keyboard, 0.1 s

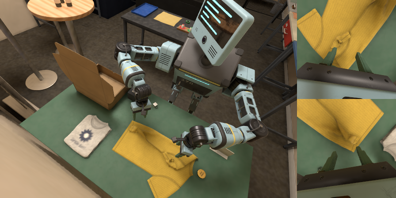R 25 777 418, -2 98 -19, -93 -9 -35, 61. L 250 784 224, -18 98 -4, 21 8 97, 60. Base. Camera 900, 8 81 58, 99 -10 0

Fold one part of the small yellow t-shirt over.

R> a4 f5 s3 i1 q4 j1 L> a2 f4 s3 e4 l1
